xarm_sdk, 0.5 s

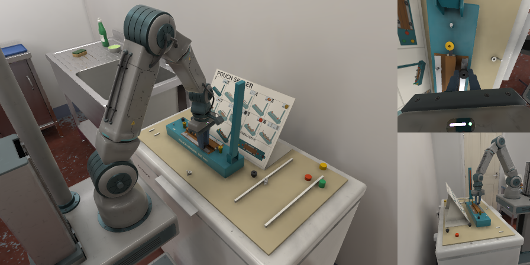R 444 88 94, 0 0 -100, -98 -20 0, 21. Base. Camera -73 -601 764, 48 66 -58, 78 -62 -6
arm.set_servo_cartesian([443.7, 87.8, 94.0, -180.0, 0.0, -78.6])
arm.set_gripper_position(162)
base.move(0.0, 0.0, 0.0)

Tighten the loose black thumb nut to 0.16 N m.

arm.set_servo_cartesian([443.9, 87.9, 94.0, -180.0, 0.1, -137.5])
arm.set_gripper_position(111)
